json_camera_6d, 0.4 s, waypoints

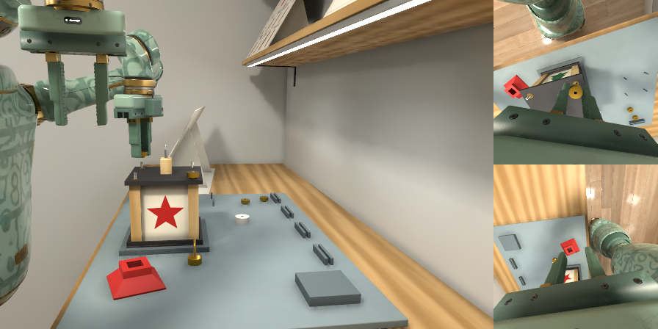R -202 -60 475, -2 98 18, -96 3 -26, 35. L -230 -30 845, -2 98 18, 36 -16 92, 24. Base. Camera 322, 2 -98 -18
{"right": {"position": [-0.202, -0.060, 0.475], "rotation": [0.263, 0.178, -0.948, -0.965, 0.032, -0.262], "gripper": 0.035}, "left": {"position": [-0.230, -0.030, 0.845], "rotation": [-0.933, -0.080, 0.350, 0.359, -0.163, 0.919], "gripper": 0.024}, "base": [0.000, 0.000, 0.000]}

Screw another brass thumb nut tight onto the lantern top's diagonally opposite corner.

{"right": {"position": [-0.202, -0.060, 0.475], "rotation": [0.263, 0.178, -0.948, -0.965, 0.032, -0.262], "gripper": 0.035}, "left": {"position": [-0.231, -0.021, 0.847], "rotation": [-0.933, -0.080, 0.350, 0.359, -0.163, 0.919], "gripper": 0.014}, "base": [0.000, 0.000, 0.000]}
